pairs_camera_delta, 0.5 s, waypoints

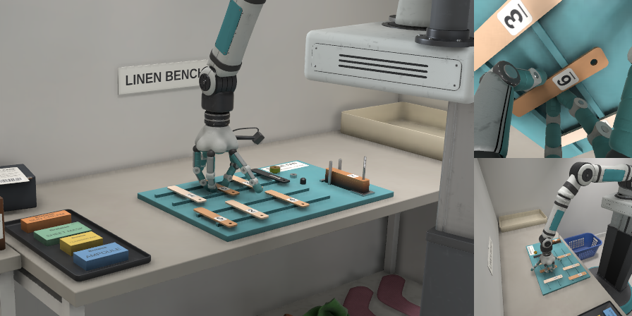R -51 65 1877, -3 96 27, -77 15 -62, 19, tips 0 -25 146, 112 -36 129, 7 11 146, -8 11 147, -110 -36 132. Camera 596, 3 -96 -27

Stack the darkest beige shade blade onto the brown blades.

position x=+45 y=-42 z=-3 grip=-16 thumb thumb_x=+0 thumb_y=+12 thumb_z=-6 index index_x=-12 index_y=+4 index_z=+10 middle middle_x=-4 middle_y=-8 middle_z=-5 ring ring_x=+4 ring_y=-8 ring_z=-4 little little_x=+9 little_y=+3 little_z=+8
